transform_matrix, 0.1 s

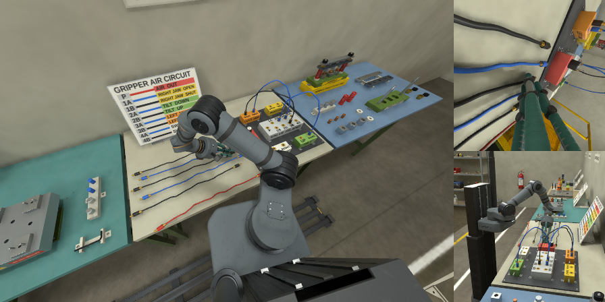R 466 37 23, 16 -72 -68, 92 -15 37, 20. Base. Head -13 55. Camera 10 153 709, 56 -13 -82, -22 -98 0
matrix: 0.365 0.917 0.158 0.466 0.680 -0.148 -0.718 0.037 -0.635 0.370 -0.678 0.023; gripper: 0.020
base: 0.000 0.000 0.000
head: -0.221 0.961

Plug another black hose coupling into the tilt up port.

matrix: 0.365 0.918 0.158 0.467 0.681 -0.147 -0.717 0.036 -0.635 0.369 -0.679 0.020
